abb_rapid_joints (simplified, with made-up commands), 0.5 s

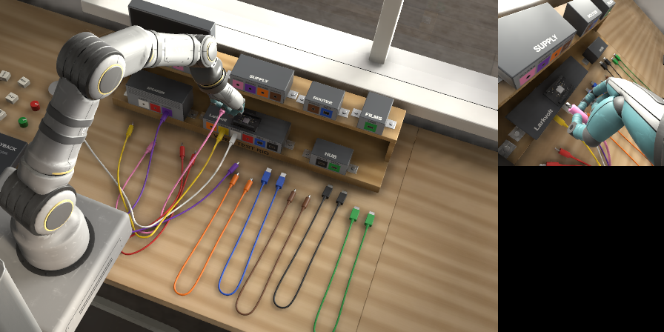R joints 17 32 1 98 -26 42 95, 505 -158 920, 11 31 -95, 2 -95 -31, 1, tips 15 29 90, 16 46 92, 6 37 53. Torso joints 580. Base. Camera -400 -547 2160, 53 19 -83, 39 -92 4
MoveAbsJ [16.5,32.1,1.0,98.3,-26.4,41.7,94.7], v10, fine, tool0;
g_MoveTo 0.5;
Set_thumb [15.2,28.8,90.1];
Set_index [15.8,46.4,92.2];
Set_middle [5.6,37.4,52.7];
Set_torso [579.7];
Set_base [0.0,0.0,0.0];

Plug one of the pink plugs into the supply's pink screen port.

MoveAbsJ [15.2,43.8,1.9,81.2,-24.9,48.4,92.7], v150, fine, tool0;
g_MoveTo 0.4;
Set_thumb [17.1,47.6,78.1];
Set_index [19.6,27.3,77.7];
Set_middle [5.6,36.9,53.0];
Set_base [0.1,0.1,0.0];
